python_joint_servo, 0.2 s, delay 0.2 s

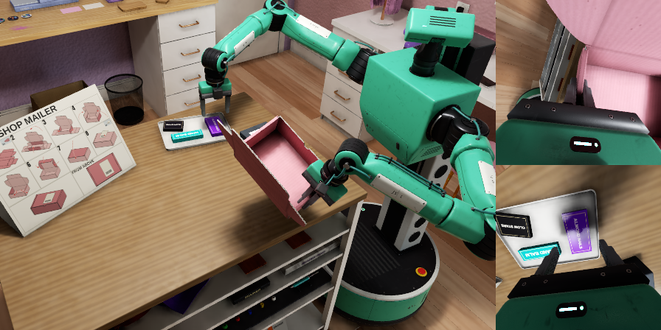R joints 120 50 -123 88 -71 82 -52, 637 -372 946, 0 0 -100, -99 12 0, 80. L joints 90 54 -72 106 90 -81 74, 626 231 1009, 34 -30 -89, 29 -87 40, 9. Torso joints 516. Base. Camera 1169 932 1864, -35 -68 -64, -90 44 3
right.servo_j([2.101, 0.874, -2.153, 1.542, -1.237, 1.424, -0.902])
right.gripper.move(0.080)
left.servo_j([1.578, 0.939, -1.257, 1.841, 1.575, -1.412, 1.283])
left.gripper.move(0.009)
torso.move(0.516)
base.move(0.000, 0.000, 0.000)

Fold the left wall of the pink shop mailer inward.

left.servo_j([1.592, 0.874, -1.320, 1.922, 1.371, -1.424, 1.187])
left.gripper.move(0.008)
